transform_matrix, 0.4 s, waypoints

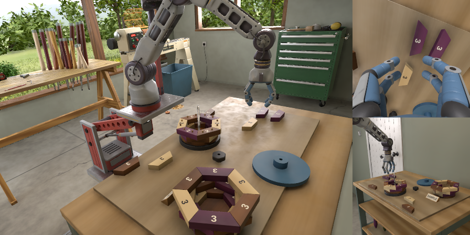R 858 144 96, -1 0 -100, 94 33 -1, 48, tips 18 -32 147, 18 32 146, -18 32 146, -18 -32 147. Base. Camera 1175 -736 472, -61 67 -43, 76 64 -8
matrix: -0.335 0.942 -0.012 0.858 0.942 0.335 -0.003 0.144 0.001 -0.012 -1.000 0.096; gripper: 0.048; thumb: 0.018 -0.032 0.147; index: 0.018 0.032 0.146; middle: -0.018 0.032 0.146; ring: -0.018 -0.032 0.147
base: 0.000 0.000 0.000

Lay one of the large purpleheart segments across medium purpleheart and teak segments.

matrix: -0.080 0.997 -0.005 0.862 0.997 0.080 0.003 0.198 0.003 -0.005 -1.000 0.063; index: 0.018 0.033 0.146; ring: -0.018 -0.031 0.147
base: 0.000 0.001 0.000
